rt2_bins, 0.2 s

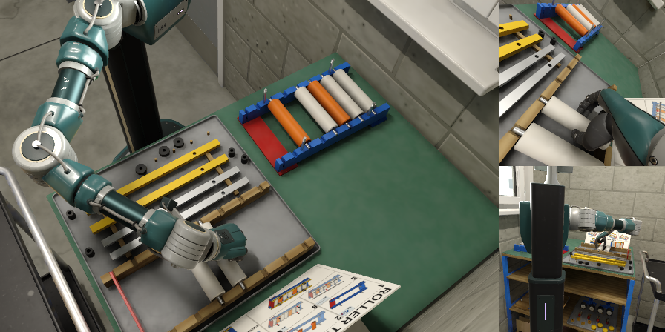R 542 -372 47, -4 -9 -100, 37 92 -9, 30, tips 15 24 124, 24 69 125, 6 69 125, -10 40 63, -21 39 57. Base. Camera 746 -657 1013, -25 45 -86, 83 55 5

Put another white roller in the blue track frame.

0 128 128 147 128 128 128 214 128 128 128 128 128 128 128 128 128 128 128 127 128 128 127 128 128 128
